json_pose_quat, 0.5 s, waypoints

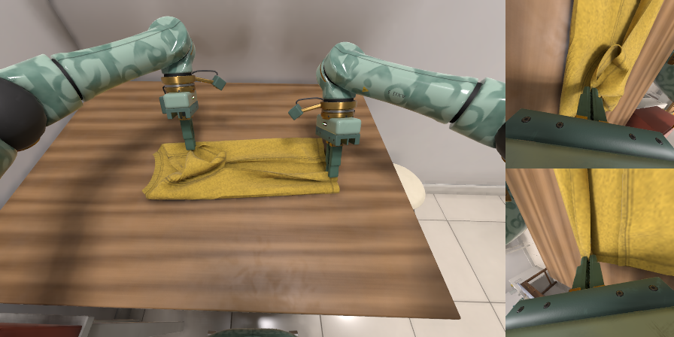R 502 -179 63, -56 -5 -83, 83 7 -56, 3. L 572 151 74, -48 -5 -87, -87 -8 49, 2. Base. Head 0 54. Camera 226 0 459, 58 0 -81, 0 -100 0
{"right": {"position": [0.502, -0.179, 0.063], "rotation": [0.198, -0.646, -0.705, 0.216], "gripper": 0.003}, "left": {"position": [0.572, 0.151, 0.074], "rotation": [0.187, 0.715, -0.652, -0.168], "gripper": 0.002}, "base": [0.000, 0.000, 0.000], "head": [0.002, 0.951]}

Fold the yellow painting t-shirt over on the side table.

{"right": {"position": [0.503, -0.179, 0.063], "rotation": [0.197, -0.646, -0.704, 0.220], "gripper": 0.002}, "left": {"position": [0.573, 0.150, 0.073], "rotation": [0.185, 0.715, -0.653, -0.167]}}
